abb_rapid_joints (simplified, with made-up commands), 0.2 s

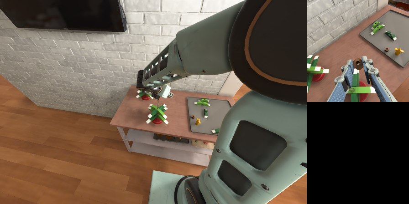R joints -21 8 18 124 116 -50 112, 492 127 272, 62 -35 -71, -49 -87 1, 24. Torso joints 308. Base. Camera 0 147 687, 70 11 -71, 15 -99 0
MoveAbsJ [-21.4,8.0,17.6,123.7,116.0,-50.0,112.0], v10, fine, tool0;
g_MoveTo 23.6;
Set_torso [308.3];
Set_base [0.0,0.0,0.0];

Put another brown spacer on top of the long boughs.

MoveAbsJ [-25.1,10.8,20.2,119.5,118.3,-55.6,113.6], v300, fine, tool0;
g_MoveTo 0.0;
Set_base [-0.1,0.2,0.0];
